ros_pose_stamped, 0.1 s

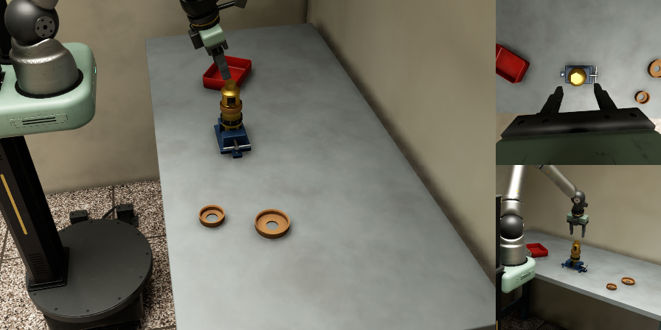R 460 -131 224, 26 5 -97, 10 -99 -2, 60. Camera 306 -1209 833, 15 75 -64, 98 -20 0
pose: {position: {x: 0.4596, y: -0.1312, z: 0.2239}, orientation: {x: -0.990, y: -0.047, z: -0.131, w: 0.017}}
gripper: {position: 0.0600}

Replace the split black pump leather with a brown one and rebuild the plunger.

pose: {position: {x: 0.4727, y: -0.1268, z: 0.2063}, orientation: {x: -0.998, y: -0.021, z: -0.057, w: 0.008}}
